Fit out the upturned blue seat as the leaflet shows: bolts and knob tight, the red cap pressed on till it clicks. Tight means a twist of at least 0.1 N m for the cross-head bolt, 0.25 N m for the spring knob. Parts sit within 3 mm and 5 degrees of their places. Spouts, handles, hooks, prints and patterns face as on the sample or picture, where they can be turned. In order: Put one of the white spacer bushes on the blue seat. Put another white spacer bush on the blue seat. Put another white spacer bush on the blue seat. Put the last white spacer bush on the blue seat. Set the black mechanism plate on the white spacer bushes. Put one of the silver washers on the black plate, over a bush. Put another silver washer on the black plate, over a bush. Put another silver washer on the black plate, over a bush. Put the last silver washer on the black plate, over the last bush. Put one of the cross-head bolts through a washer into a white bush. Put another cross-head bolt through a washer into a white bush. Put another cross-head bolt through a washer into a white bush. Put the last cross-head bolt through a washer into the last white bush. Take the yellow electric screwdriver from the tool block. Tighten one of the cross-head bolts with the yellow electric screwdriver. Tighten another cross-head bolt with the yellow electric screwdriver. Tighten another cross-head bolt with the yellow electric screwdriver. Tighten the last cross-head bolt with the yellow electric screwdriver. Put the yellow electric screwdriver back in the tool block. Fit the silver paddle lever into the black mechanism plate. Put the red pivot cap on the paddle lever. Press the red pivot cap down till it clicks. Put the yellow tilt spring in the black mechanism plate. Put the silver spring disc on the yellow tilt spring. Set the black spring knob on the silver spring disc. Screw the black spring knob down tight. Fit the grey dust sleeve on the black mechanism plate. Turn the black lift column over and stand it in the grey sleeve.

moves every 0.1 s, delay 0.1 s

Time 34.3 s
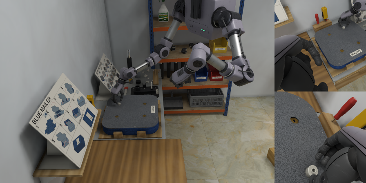C531 R446756641500600500426500433031t515524624i523571625m505570625r489540566l473538559e534679682 L549670542522591536597482485020t516478608i523429610m505457574r489460566l473462560e630663540

hold
hold
R503494505500499500500t500498500i500502500m500502500
R506489512500498500500t500495500i500505500m500505500
R511493525500496500500
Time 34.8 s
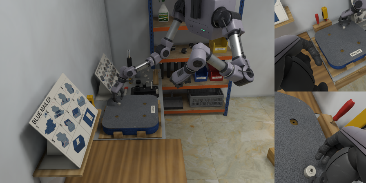C531 R447755642500600500426500433033t515523624i523571625m505571625r489540566l473538559e535680683 L549670542522591536597483485020t516478608i523429610m505457574r489460566l473462560e630663540

R516498535500493500500
R520500543500491500500
R521500545500491500500
R521501547500491500500
R521501546500491500500
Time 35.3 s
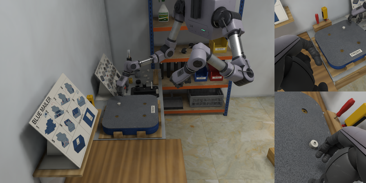C531 R457753662500600500436500423042t515518624i523576625m505575625r489540566l473538559e546687701 L549670542522591536597483485020t516478608i523429610m505457574r489460566l473462560e630663540

R521500547500491499500
R521500546500491499500
R521500546500491500500
R522501546500491499500
R522501547500491499500
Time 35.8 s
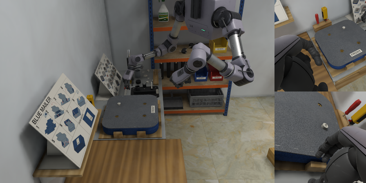C531 R468753685499600500449500414042t515518624i523576625m505576625r489540566l473538559e555687727 L549670542522591536597483485020t516478608i523429610m505457574r489460566l473462560e630663540

R521500547500491500500
R521500547500490500500
R521500546499490499500
R521500546499491499500
R522500547500491499500
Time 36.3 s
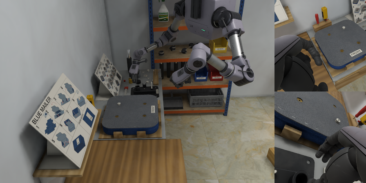C531 R482753712500600500467500406042t515518624i523576625m505576625r489540566l473538559e559675754 L549670542522591536597483485020t516478608i523429610m505457574r489460566l473462560e630663540

R522500547500491500500
R521501546500491500500
R521504547500491499500
R521508545500491499500
R519516540500492500500
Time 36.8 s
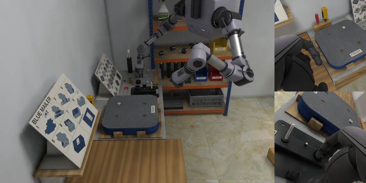C531 R494754737500600500483500401042t515518624i523576625m505576625r489540566l473538559e558657772 L549670542522591536597483485020t516478608i523429610m505457574r489460566l473462560e630663540

R516524533500493500500
R513527526500495499500
R509524520500496499500
R506518513500497500500
R504512508501498500500
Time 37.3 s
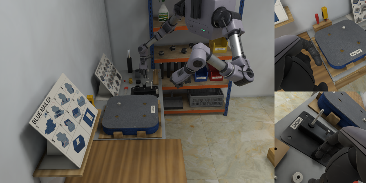C531 R501765751500600500493500400042t515518624i523576625m505576625r489540566l473538559e557660768 L549670542522591536597482485020t516478608i523429610m505457574r489460566l473462560e630663540

R503506504501499500500
R501502502
hold
hold
R501505499t500502500i500498500m500498500
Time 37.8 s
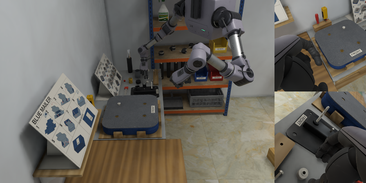C531 R503768753500600500495500400042t515518624i523576625m505576625r489540566l473538559e556663766 L549670542522591536597482485020t516478608i523429610m505457574r489460566l473462560e630663540

R503512499i500499500m500499500
R504518499t500506500i500497500m500497500r500500499l500500499
R504521499t500501500i500499500m500499500r500500499l500499500
R502522499i500499500
R502520499t500504499i500497499m500497499r500500499
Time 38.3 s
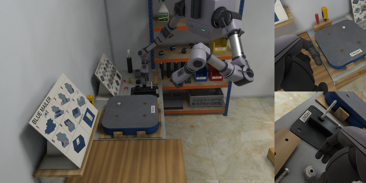C531 R504776753500600500495500400036t515522624i523573625m505573625r489540566l473537559e555668760 L549670542522591536597482485020t516478608i523429610m505457574r489460566l473462560e630663540

R500513499t500501500i500499500m500499500r500500501
R500507500t500504500i500498500m500498500r500500499l500501499
R500504501t500508499i500496500m500496499r500500497l500500498
Rt500498500i500500501m500501500r500500501l500500501
Ri500501500m500502500r500500502l500500501
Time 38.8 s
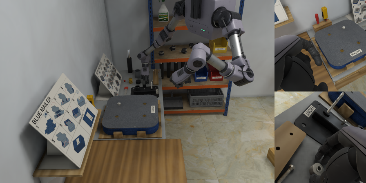C531 R505781752500600500495500400027t515528623i522570625m505569624r489540564l473537558e549673753 L549670542522591536597482485020t516478608i523429610m505457574r489460566l473462560e630663540

Rt500494501
Rt500500501i500497500m500499501
R500499500t500504500i500495500m500496500
Rt500505500m500495500
Rt500505500i499494500m500495500
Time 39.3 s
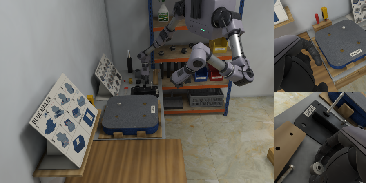C531 R505781752500600500495500400029t515525624i522568625m505570625r489540566l473538559e549672753 L549670542522591536597482485020t516478608i523429610m505457574r489460566l473462560e630663540

Ri500495500m500495500
Rt500504500i500495500m500495500
Rt500504500i499494500m500495500
Rt500499500i500499500m500495500
Rm500495500
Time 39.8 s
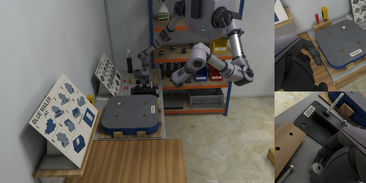C531 R505781752500600500495500400019t515529625i522562626m505563625r489540566l473538559e550672753 L549670542522591536597482485020t516478608i523429610m505457574r489460566l473462560e630663540

R500500500t500504499i500496499m500499500
Rt500510498i499494499m500499499r500500499l500500499
Rt501512497i499494498r500500497l500500497
Rm500497498
Ri499494498r500500497
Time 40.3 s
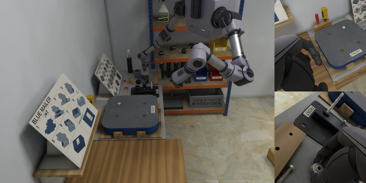C531 R504781752500600500495500400017t514529624i522561626m505561625r489540564l473538557e550672753 L549670542522591536597482485020t516478608i523429610m505457574r489460566l473462560e630663540

Ri499493498m500496498r500500497l500500498
Rl500500498
Ri499492498r500500497l500500498
Rt501510498r500500497l500501498
R500499500l500501498
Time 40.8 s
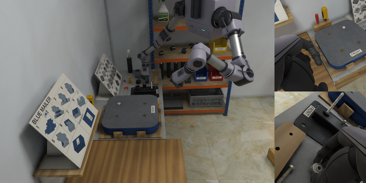C531 R504781752500600500495500400017t515529624i522561626m505561625r489540561l473538555e550672753 L549670542522591536597482485020t516478608i523429610m505457574r489460566l473462560e630663540

R499494501t502511498r500501497l500501498
R500488500l500501498
R500480496500499500500t502512497
R500474490r500501499l500501499
R498469478500498500500r500502499l500501499
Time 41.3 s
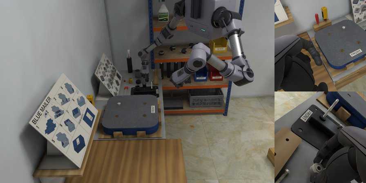C531 R504776752500600500495500400017t515529625i522561626m505561625r488541557l472539552e555669759 L549670542522591536597482485020t516478608i523429610m505457574r489460566l473462560e630663540

R498468467500498500500t502513496i499491497m500496498
R498471458499498500500
R498475455499497500500m500496499
R497482452499497500500
R497488449499497500500
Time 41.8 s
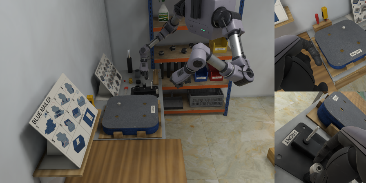C531 R503759732500600501500501400016t515529624i522561626m505561625r488543556l472540551e562661769 L549670542522591536597482485020t516478608i523429610m505457574r489460566l473462560e630663540

R497492447499496500500
R496494448500496500500
R496495449500497500500
R497495449500497500500
R497495448500497500500
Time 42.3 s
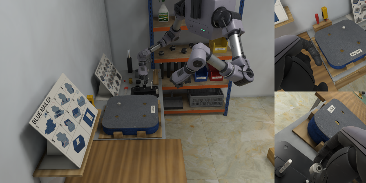C531 R500756707500600500505500400016t515529624i522561626m505561625r488543556l472540551e565674756 L549670542522591536597482485020t516478608i523429610m505457574r489460566l473462560e630663540

R497494448500497500500
R497494448500496500500
R497495448500496500500
R497495449500497500500
R497495448499497500500
